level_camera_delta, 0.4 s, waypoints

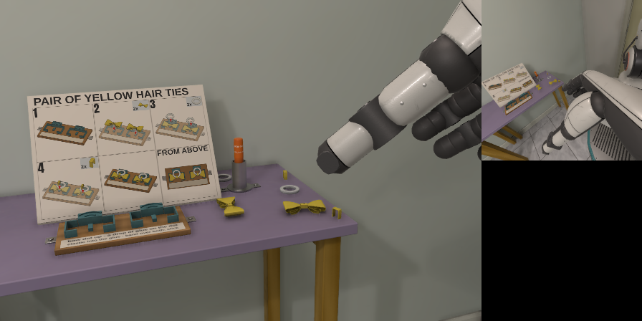R 109 76 329, -61 66 43, 59 2 81, 136, tips 21 -15 175, 30 148 177, 6 149 178, -18 150 173, -40 147 146. Base. Camera 393, -1 29 96, 100 3 0

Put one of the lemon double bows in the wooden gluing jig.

R500499498 B510495500
